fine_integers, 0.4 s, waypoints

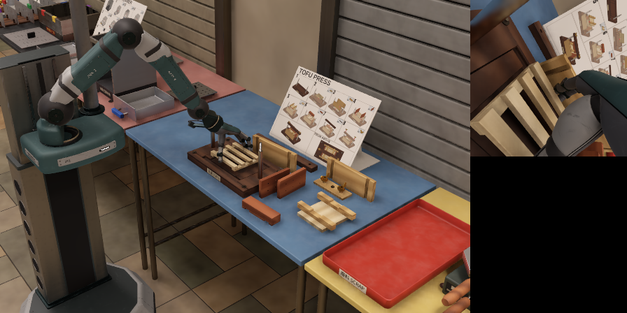R 311 538 880, 35 1 -94, 0 100 1, 96, tips 15 -18 120, 21 111 122, 4 109 124. Base. Camera 1773 -604 1965, -68 53 -51, 62 79 -1
31065,53796,87984,7,27875,74,9600,1541,-1811,12009,2119,11104,12154,402,10938,12404,0,0,0

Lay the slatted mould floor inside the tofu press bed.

31137,53876,86913,-48,27828,80,9600,1513,-750,12322,2143,9967,12528,446,10341,12473,0,0,4
